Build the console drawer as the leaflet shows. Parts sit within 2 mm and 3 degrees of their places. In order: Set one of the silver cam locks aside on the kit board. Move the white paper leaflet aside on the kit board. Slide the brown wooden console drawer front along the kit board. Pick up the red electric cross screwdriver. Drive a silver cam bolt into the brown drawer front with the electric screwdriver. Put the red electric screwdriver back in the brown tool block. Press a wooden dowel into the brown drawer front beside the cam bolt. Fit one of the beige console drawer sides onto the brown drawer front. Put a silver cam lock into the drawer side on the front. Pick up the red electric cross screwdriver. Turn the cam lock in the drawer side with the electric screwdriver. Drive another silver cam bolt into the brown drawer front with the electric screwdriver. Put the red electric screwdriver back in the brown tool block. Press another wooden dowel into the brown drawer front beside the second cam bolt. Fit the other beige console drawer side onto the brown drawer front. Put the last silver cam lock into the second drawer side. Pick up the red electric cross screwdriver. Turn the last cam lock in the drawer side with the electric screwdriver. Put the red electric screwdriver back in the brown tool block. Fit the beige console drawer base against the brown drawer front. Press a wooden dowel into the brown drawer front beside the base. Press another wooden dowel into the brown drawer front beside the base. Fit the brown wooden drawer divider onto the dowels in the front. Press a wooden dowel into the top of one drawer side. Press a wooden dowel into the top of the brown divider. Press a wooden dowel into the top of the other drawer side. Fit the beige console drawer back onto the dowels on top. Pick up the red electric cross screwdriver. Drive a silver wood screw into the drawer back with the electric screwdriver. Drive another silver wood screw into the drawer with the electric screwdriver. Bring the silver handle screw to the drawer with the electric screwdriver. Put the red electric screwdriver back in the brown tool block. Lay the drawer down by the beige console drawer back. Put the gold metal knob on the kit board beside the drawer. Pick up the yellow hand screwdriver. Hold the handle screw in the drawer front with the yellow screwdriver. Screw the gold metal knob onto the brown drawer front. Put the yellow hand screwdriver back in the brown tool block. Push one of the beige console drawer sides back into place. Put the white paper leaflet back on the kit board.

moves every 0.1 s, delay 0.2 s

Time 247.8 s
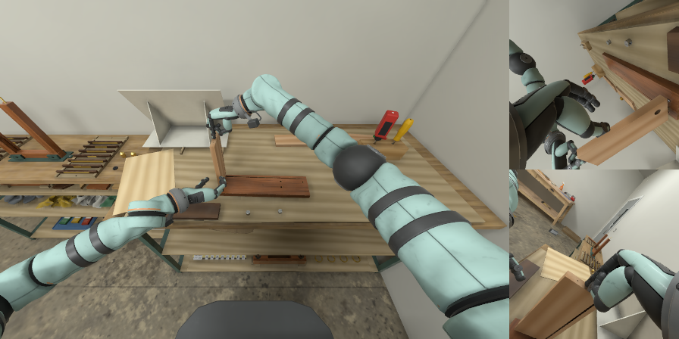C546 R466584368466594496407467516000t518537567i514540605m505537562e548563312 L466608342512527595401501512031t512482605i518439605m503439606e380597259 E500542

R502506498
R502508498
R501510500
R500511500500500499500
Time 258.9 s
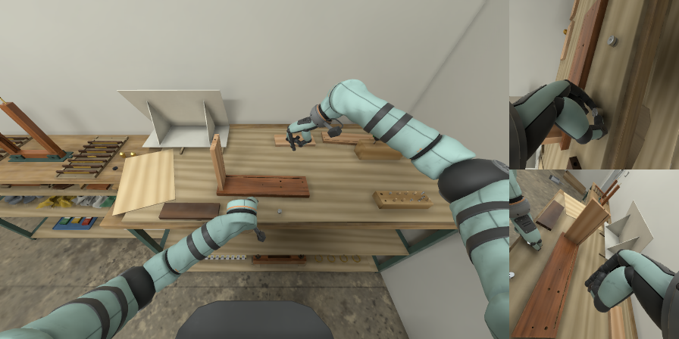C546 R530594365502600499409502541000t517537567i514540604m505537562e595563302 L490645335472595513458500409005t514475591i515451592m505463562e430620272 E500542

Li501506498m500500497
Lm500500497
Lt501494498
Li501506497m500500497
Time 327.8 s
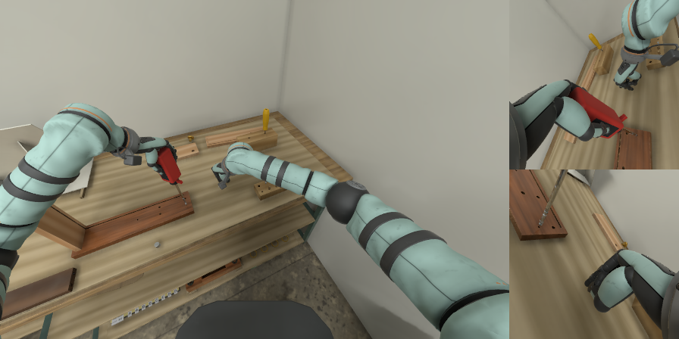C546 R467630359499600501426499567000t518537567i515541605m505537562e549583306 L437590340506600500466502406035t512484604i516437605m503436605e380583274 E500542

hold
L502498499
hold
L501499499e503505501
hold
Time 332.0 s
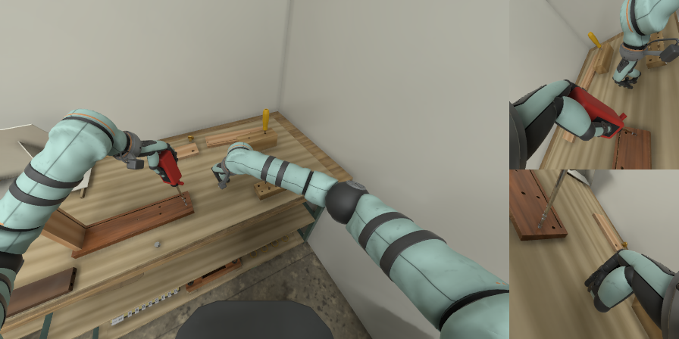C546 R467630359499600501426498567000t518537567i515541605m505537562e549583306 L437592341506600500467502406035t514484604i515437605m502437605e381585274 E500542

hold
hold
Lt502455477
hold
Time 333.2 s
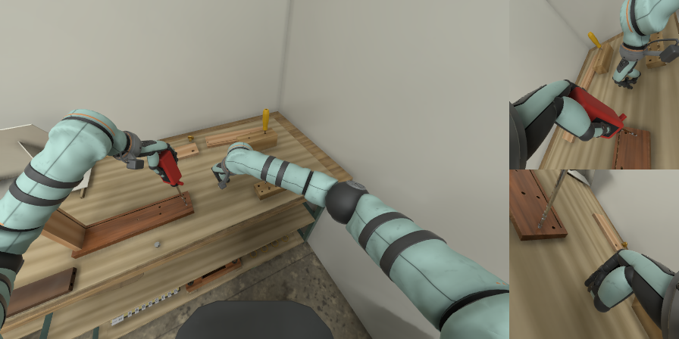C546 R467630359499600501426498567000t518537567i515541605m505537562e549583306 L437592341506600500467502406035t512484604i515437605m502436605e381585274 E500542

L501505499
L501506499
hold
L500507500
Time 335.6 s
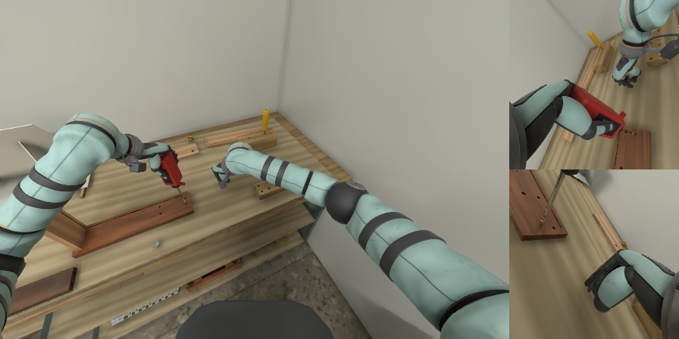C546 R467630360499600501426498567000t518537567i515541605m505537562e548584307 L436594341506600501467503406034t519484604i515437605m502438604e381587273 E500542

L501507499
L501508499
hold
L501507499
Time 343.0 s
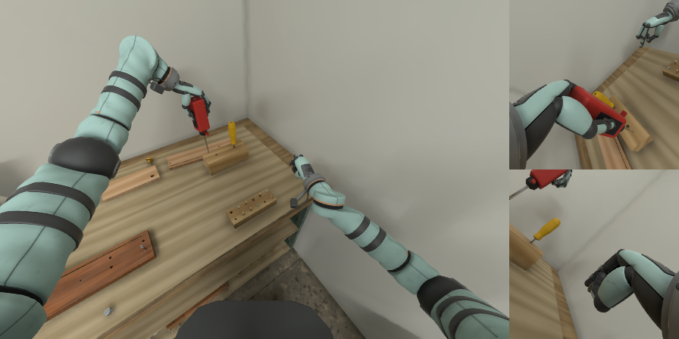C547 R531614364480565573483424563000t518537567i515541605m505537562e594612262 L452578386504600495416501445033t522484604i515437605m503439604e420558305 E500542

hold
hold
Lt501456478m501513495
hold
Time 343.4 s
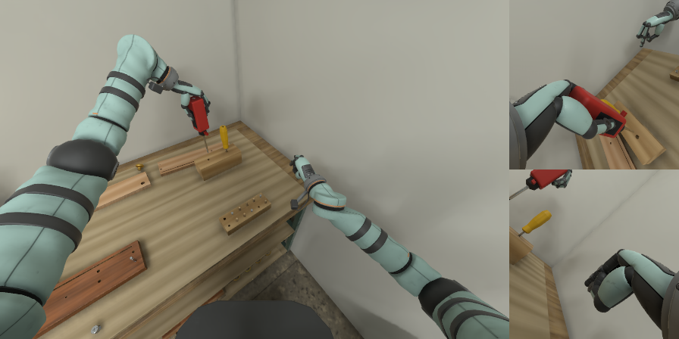C546 R531612364480564574483423562000t518537567i515541605m505537562e595613265 L452576386504600496416501445033t522484604i515437605m503439604e420559310 E500542

hold
hold
hold
hold
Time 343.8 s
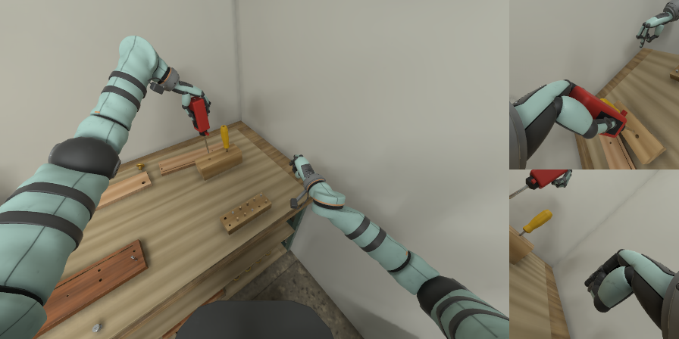C546 R531613365480565574483424562000t518537567i515541605m505537562e595613265 L452577387504600495416501445033t524484604i515437605m503439604e421558310 E500542

hold
L498505499501500501500
L496513501502500501500
L497515501
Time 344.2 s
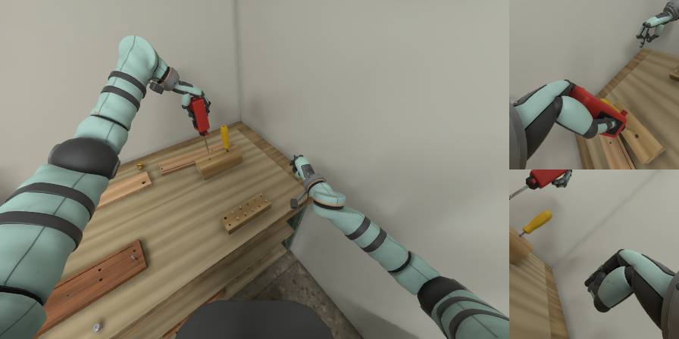C546 R531613365480564574483423562000t518537567i515541605m505537562e595613266 L452577387504600496416501445033t524484604i515437605m503439604e421558311 E500542

L499512499
L500506497
L500499497501500501500
hold
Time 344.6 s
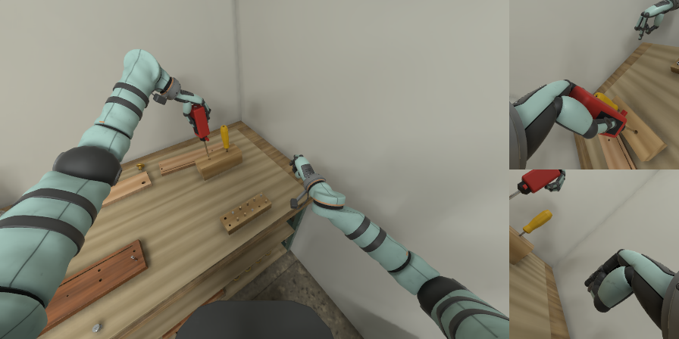C546 R531613365480564574483424562000t518537567i515541605m505537562e595613265 L451584388504600497416501445033t524484604i515437605m503439604e420562309 E500542

hold
L501502499
L502506499
L501508499
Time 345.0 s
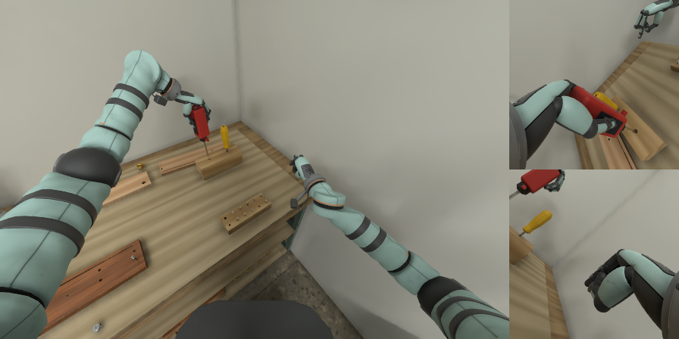C546 R531613365480564574483424562000t518537567i515541605m505537562e595613265 L450584388503600498416501445033t524484604i515437605m503439604e420563310 E500542

L500508498
L500505497
hold
hold
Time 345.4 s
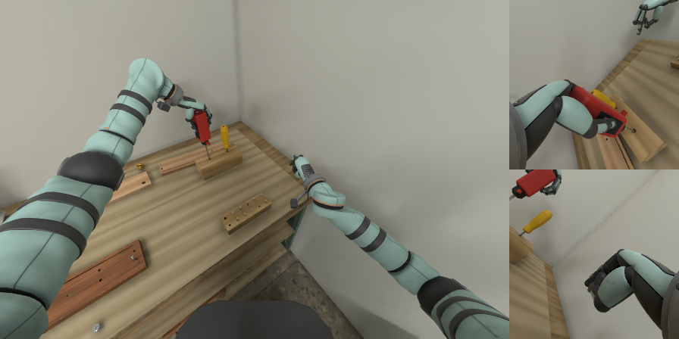C546 R531613365480564574483424562000t518537567i515541605m505537562e595613265 L451589388503600498416501445033t524484604i515437605m503439604e420565309 E500542

hold
L500506498
L500515498t498456478
L500519498
L500519498
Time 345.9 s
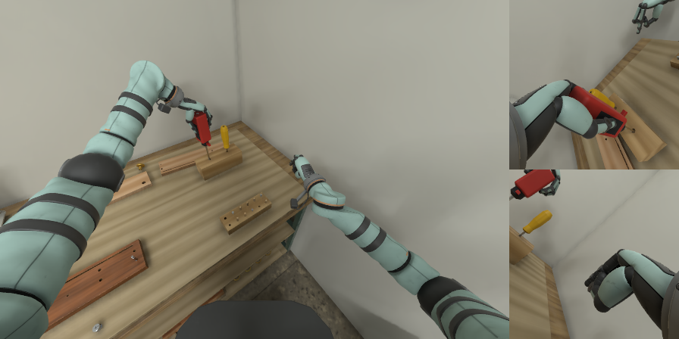C546 R531613365480564574483424562000t518537567i515541605m505537562e595613266 L451591388503600498416501445033t524484604i515437605m503439604e420567309 E500542

L500516498
L500511498
L500505498
hold
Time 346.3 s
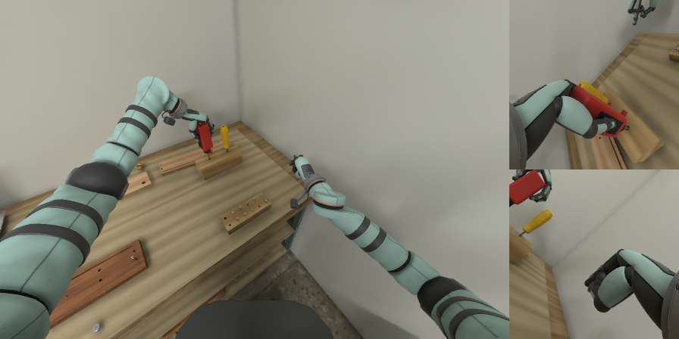C546 R531613365480564574483424562000t518537567i515541605m505537562e595613265 L451601388503600498416501445033t524484604i515437605m503439604e420572307 E500542

hold
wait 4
L500496499
hold
hold
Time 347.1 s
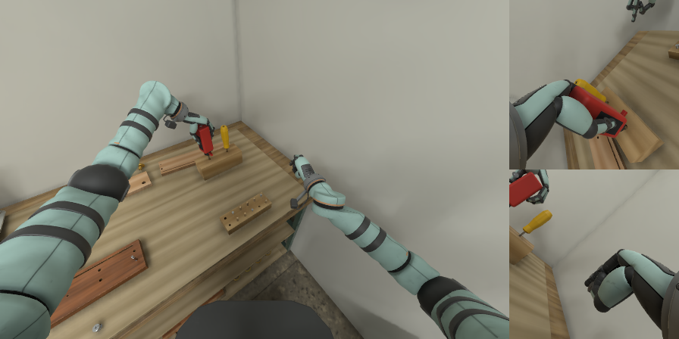C546 R531613365480564574483424562000t518537567i515541605m505537562e595613265 L451602388503600498416501445033t524484604i515437605m503439604e420572307 E500542

hold
L500498498t498475493i501516496m501507498
Lt501500500i500501500m500501500
Lt500501500i500499500m500499500
Lt500501500i500498500m500498500
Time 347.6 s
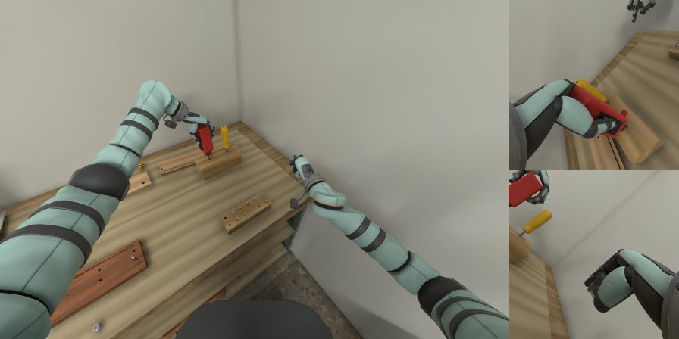C546 R531613365480564574483424562000t518537567i515541605m505537562e595613265 L451602388503600498416501445034t524485604i515437605m503439604e421572308 E500542

Lt500501500i500498500m500498500
Lt500501500i500498500m500497500
Lt496509499i501492500m500492500
Lt493511500i501487500m500486500
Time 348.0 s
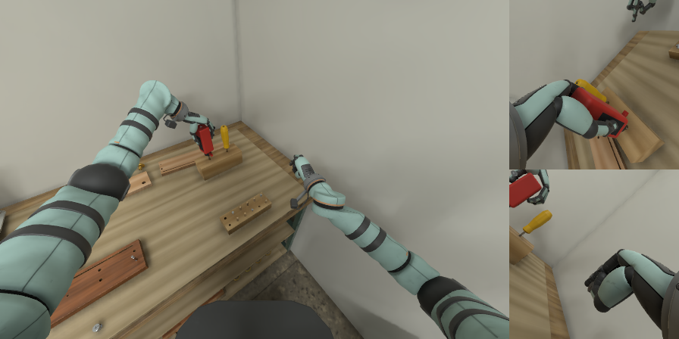C546 R531613365480564574483424562000t518537567i515541605m505537562e595613266 L451602388503600498416501445040t524488604i515434605m503437604e421572308 E500542

Lt492510500i502489500
Lt493505501i502495500m501493501
Li501501500m501499501
Lt497500500i501502500
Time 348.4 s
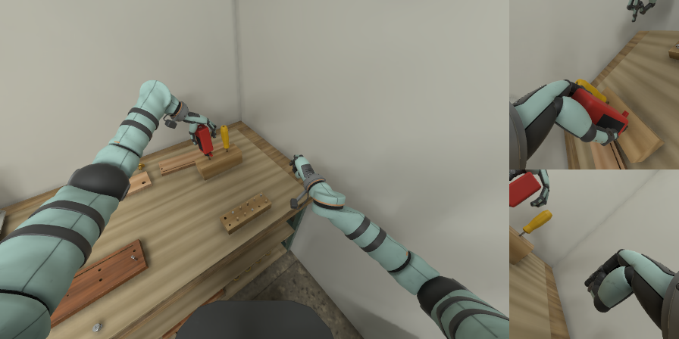C546 R531613365480564574483424562000t518537567i515541605m505537562e595613266 L451602388503600498416501445062t517498604i516422605m503424605e421572308 E500542

Lt498499500m500501500
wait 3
Rt500501507i499507502m500500504
Rt498493524i499523503m499504519
Rt496473536i501535502m498524537
Rt496457529i503541498m498544537
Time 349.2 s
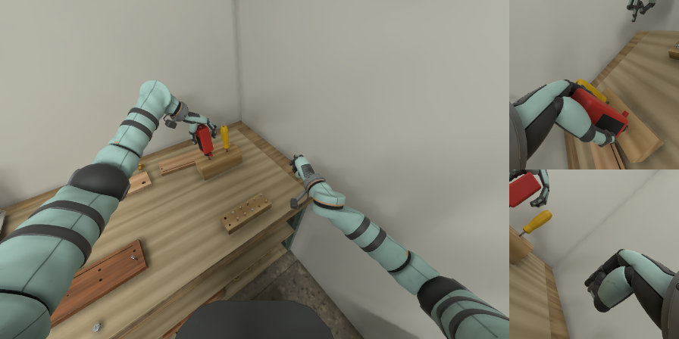C546 R531613365480564574483424562000t517537569i515542605m506537563e595613266 L451602388503600498416501445061t513498604i518424605m504424605e421572308 E500542

Rt497460514i504531496m498544523
Rt499474500m501533507
Rm501517501
Rt500495499m501508500
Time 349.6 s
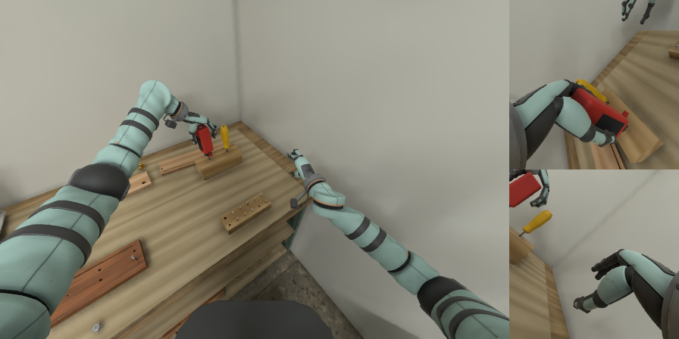C546 R531613365480564574483424562072t513497605i517584606m503578605e595613266 L451602388503600498416501445061t513498604i518424605m504424605e421572308 E500542

hold
hold
R491499494494499498500t500507502i500498501m500498500 L500486498
R482501489488497496500t500513502i500492501m500492500 L500472497
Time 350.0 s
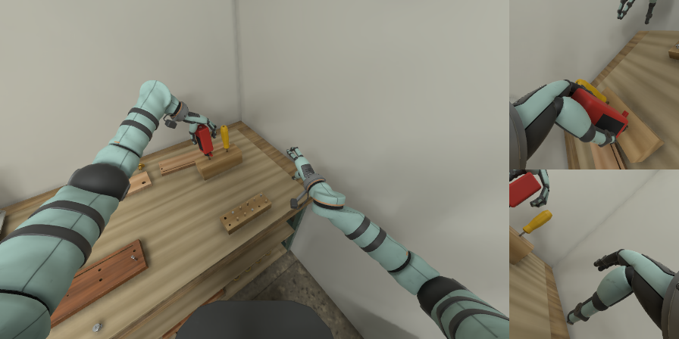C546 R531613365480564574483424562081t513490603i518589604m504590606e595613266 L451602388503600498416501445061t513498604i518424605m504424605e421572308 E500542

R478502486486496494500t500515501i500488501m500488500 L500462497
R478502486485496494500t500511500i500488500m500489500 L500456495
R478502486484496494500t500508499i500490499m500489499 L499459484
R478502485484496494500t500510500i500489500m500488500 L500467470
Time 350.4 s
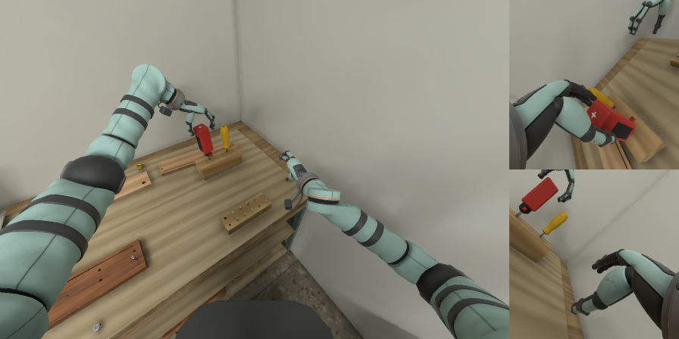C546 R524614361482577561476436573064t513503605i518578606m504581606e596609271 L451589388503600498416501445061t513498604i518424605m504424605e420567309 E500542

R477502485485496494500t500513500i500488500m500488500e489489523 L499476463
R477501486485495494500t500512500i500488500m500488500 L499483462499500499500
R478502486484496494500t500510500i500488500m500488500 L500489469
R478503486484496494500t500504500i500497500m500494500 L501493478
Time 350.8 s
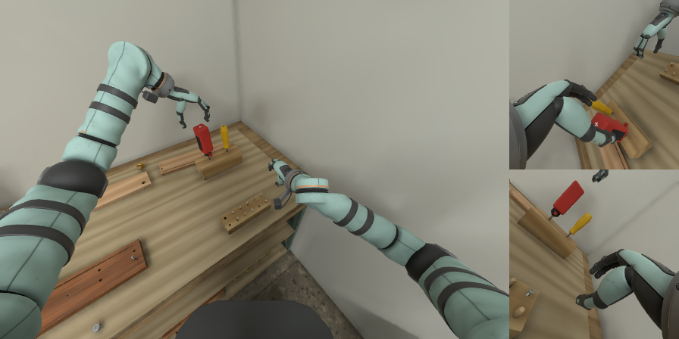C546 R513617353488592538465460585035t513516605i518563605m504565605e590604283 L451576374503600499416501445061t513498604i518424605m504424605e409569305 E500542

R478503487485496494500t500506498i500495499m500498499 L501496488
R478503487485496495500t500501500i500497500m500498500
R478505487485496495500t500501500i500498500m500499500
R480508488486496495500t501509498i500494499m500496499
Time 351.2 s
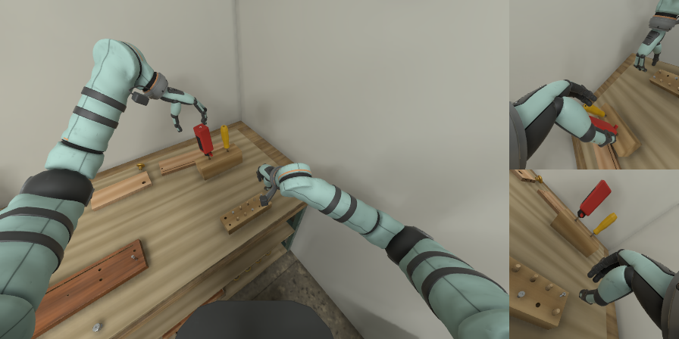C546 R503619347495599515457484589022t513523604i518556605m504559605e581601290 L451574368503600498416501445061t513498604i518424605m504424605e405570303 E500542

R487512491491498496500t500501500i500498500m500498500
R494515495496499499500t500503500i500498500
R499510497t500509497i499494498m500497499
R501503498500500500500t500499500i500499500m499500500
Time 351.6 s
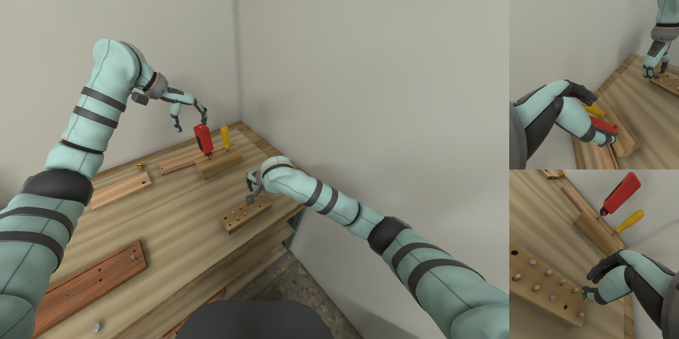C546 R497624343500600501453499588015t513526604i518553605m504556605e575600293 L451574368503600497416501445061t513498604i518424605m504424605e406570302 E500542

Rt500507498i500495499m500497499
Rt499494502i500504501m500500501
Rt500501500i500499500m500499500
Rt500494502i500505501m500500501
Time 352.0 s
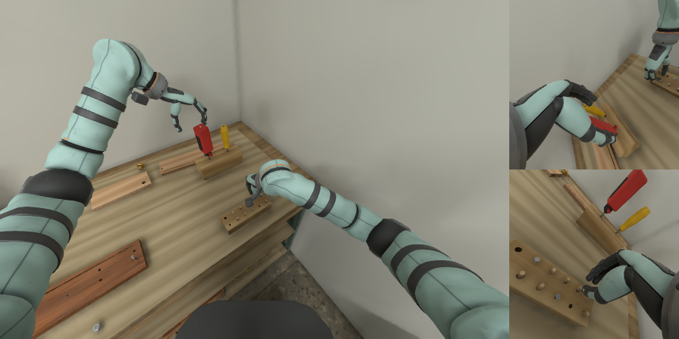C546 R497626343500600500453500588008t513531603i518549604m504554604e574601293 L451574368503600497416501445061t513498604i518424605m504424605e405570302 E500542

R501498499i500503501
L501498499
hold
hold
hold
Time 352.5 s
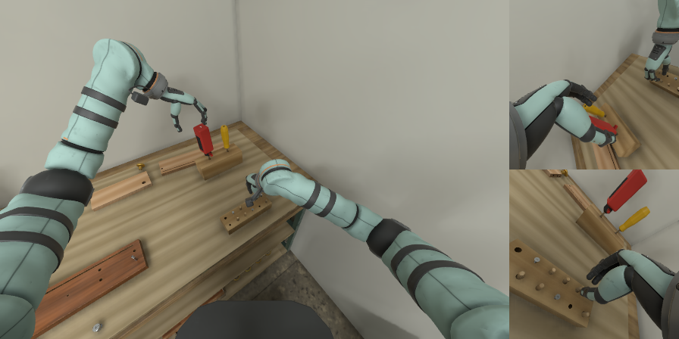C546 R497626343500600500453500588016t513525605i517554606m504554605e574601293 L451574368503600497416501445061t513498604i518424605m504424605e406570303 E500542

R501507499
R501516499
R501517499 L501499499
R501514499
R501508499
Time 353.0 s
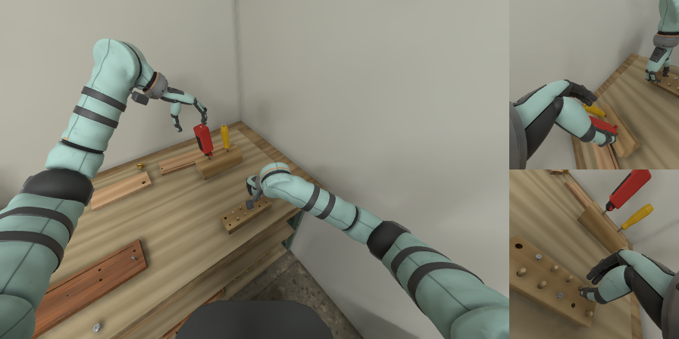C546 R497631343500600500453500588016t513525605i517554606m504554605e574603291 L451574368503600497416501445061t513498604i518424605m504424605e406570303 E500542

hold
hold
hold
Rt500506500i500494500m500495500
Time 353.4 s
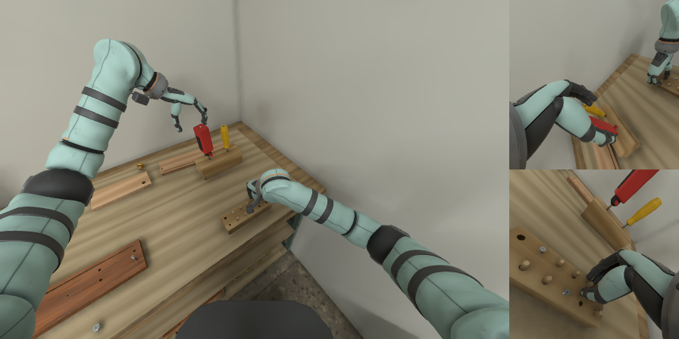C546 R497634343500600500453500588016t513525605i517554606m504554605e574604290 L451574368503600497416501445061t513498604i518424605m504424605e406570303 E500542

hold
Rt500506500i500494500m500495500
Rt500506500i500493500m500494500
Rt500505500i500494500m500495500
Rt500506499i500494499m500494499
